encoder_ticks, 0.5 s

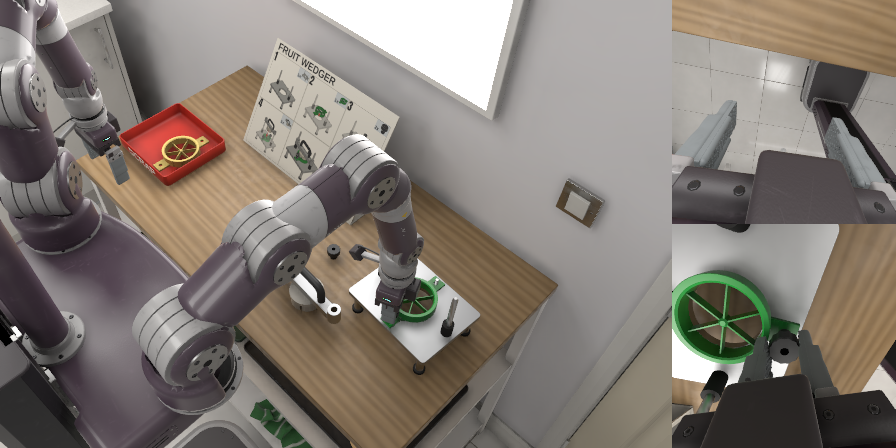R joints 4 63 6 94 0 16 64, 471 -219 1017, 0 0 -100, -93 -37 0, 30. L joints 50 7 43 114 0 15 -49, 239 399 1155, 0 1 -100, 0 -100 -1, 94. Torso joints 973. Base. Camera -87 -612 2129, 44 44 -78, 71 -70 0
2097,2769,2119,3120,2042,2231,2780,30,2612,2132,2534,3345,2044,2223,1488,94,973,0,0,2048

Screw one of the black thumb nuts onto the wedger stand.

2099,2761,2135,3108,2055,2233,3471,0,2611,2132,2534,3344,2043,2224,1489,94,973,0,0,2048
